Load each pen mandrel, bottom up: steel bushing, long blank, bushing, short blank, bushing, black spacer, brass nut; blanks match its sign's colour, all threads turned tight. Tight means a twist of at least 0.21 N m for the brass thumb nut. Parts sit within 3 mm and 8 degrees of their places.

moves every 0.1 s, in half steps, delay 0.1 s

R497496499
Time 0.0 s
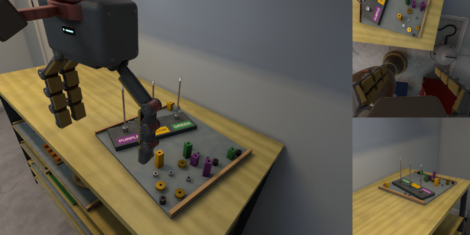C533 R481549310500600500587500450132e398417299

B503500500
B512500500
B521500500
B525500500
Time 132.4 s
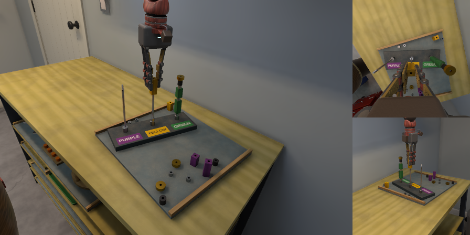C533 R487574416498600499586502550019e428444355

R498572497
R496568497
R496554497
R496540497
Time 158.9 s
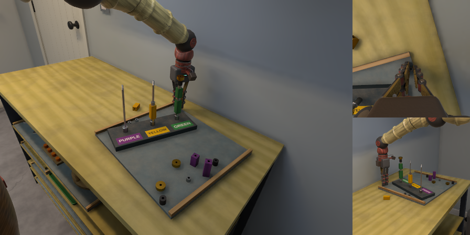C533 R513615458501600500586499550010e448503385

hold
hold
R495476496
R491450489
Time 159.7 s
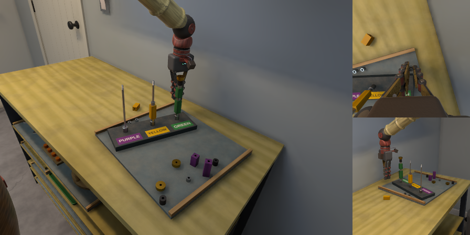C533 R509599452501600501586498550010e445487381

R463406442
R463408442
R463408442
R463408441
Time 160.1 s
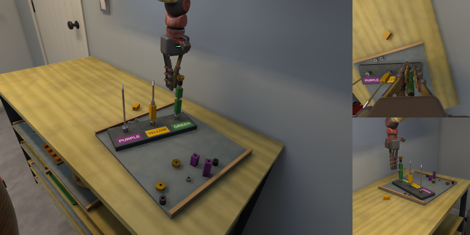C533 R502581440501600501586498550010e439465372

R463414441
R462424439
R460444436
R458464432
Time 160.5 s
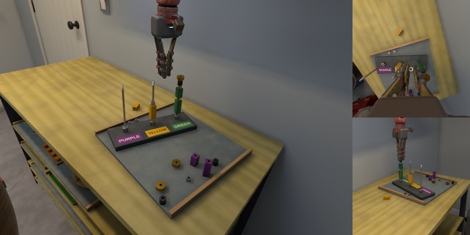C533 R495565428501600501586498550010e431448361

R461486437
R469496449
R478504464
R487502480
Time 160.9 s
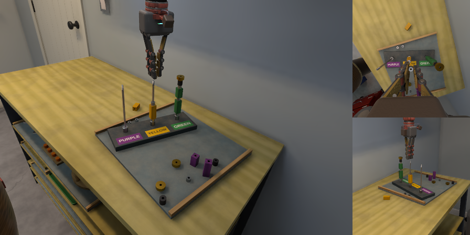C533 R488563417501600501586499550010e425440353

R492500490
hold
hold
hold
R498500497499500503500
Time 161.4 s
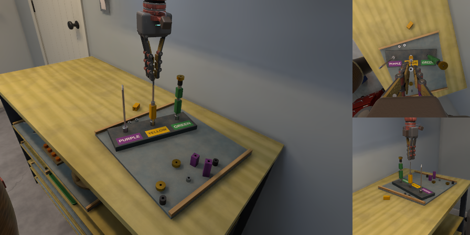C533 R487563415501600500586499550010e424438352

R498504497
R498506497
R499506498
R499506498
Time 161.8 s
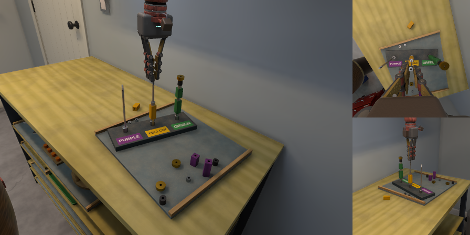C533 R487565415499600500586501550010e425439352

R498508497
R498510497
R498510497
R496508497
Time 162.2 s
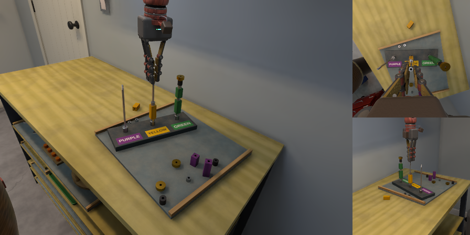C533 R487566415500600500586500550010e425440353

R496506497
R496506497
R498508497
hold
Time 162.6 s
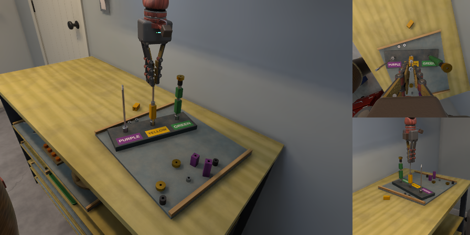C533 R487568415500600500586500550010e426441353

hold
hold
R501500497
hold
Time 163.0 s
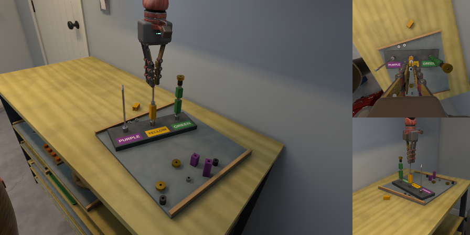C533 R487569415500600500586500550010e426441353

hold
R501500497
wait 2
R498500497
R496500497
R494500497
hold
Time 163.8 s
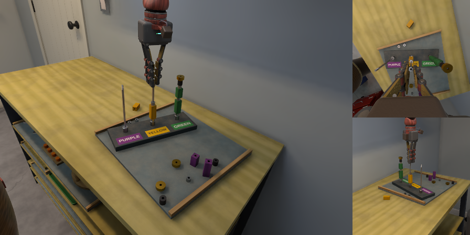C533 R487569415500600500586500550010e426441353

R493500495
R491500496
hold
hold
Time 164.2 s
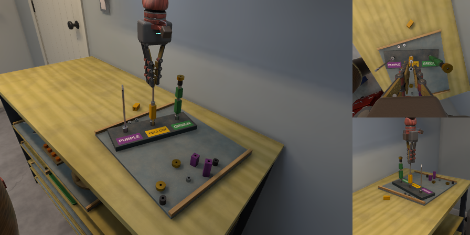C533 R487569415500600500586500550010e426441353

R494500497
R495500498
R496500500
R498500501
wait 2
